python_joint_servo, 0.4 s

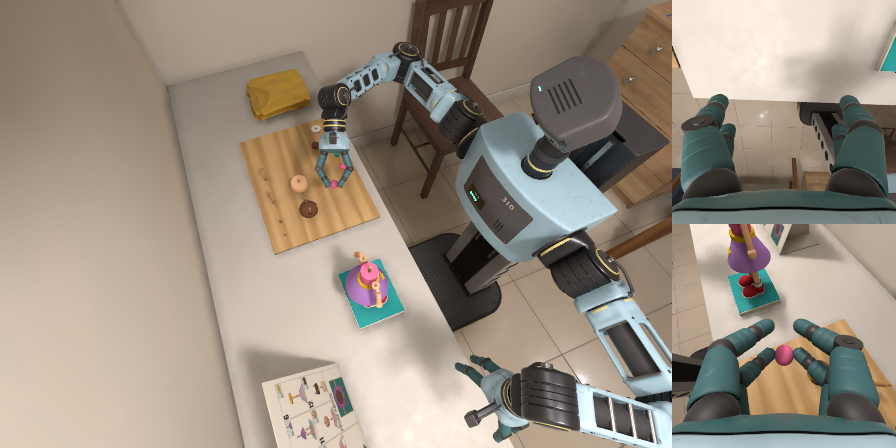R joints 114 89 -102 116 -50 60 -134, 452 -238 198, 32 72 -62, 91 -41 0, 19, tips 19 -17 131, 19 17 131, -19 18 131, -19 -18 131. L joints 123 80 -95 113 -73 113 -54, 377 361 211, 0 0 -100, 0 -100 0, 112, tips 19 66 131, 19 -66 131, -19 -66 131, -19 66 131. Torso joints 580. Base. Camera 635 244 945, -16 -43 -89, -92 39 -2
right.servo_j([1.987, 1.554, -1.775, 2.029, -0.880, 1.055, -2.339])
right.gripper.move(0.019)
right.move_thumb(0.019, -0.017, 0.131)
right.move_index(0.019, 0.017, 0.131)
right.move_middle(-0.019, 0.018, 0.131)
right.move_ring(-0.019, -0.018, 0.131)
left.servo_j([2.146, 1.397, -1.661, 1.968, -1.282, 1.968, -0.946])
left.gripper.move(0.112)
left.move_thumb(0.019, 0.066, 0.131)
left.move_index(0.019, -0.066, 0.131)
left.move_middle(-0.019, -0.066, 0.131)
left.move_ring(-0.019, 0.066, 0.131)
torso.move(0.580)
base.move(0.000, 0.000, 0.000)

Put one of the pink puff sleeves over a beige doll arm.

right.servo_j([2.049, 1.137, -1.756, 1.803, -0.657, 1.121, -2.444])
right.move_thumb(0.019, -0.018, 0.132)
right.move_middle(-0.019, 0.014, 0.130)
right.move_ring(-0.019, -0.014, 0.129)
left.servo_j([2.145, 1.400, -1.661, 1.971, -1.282, 1.966, -0.946])
torso.move(0.581)
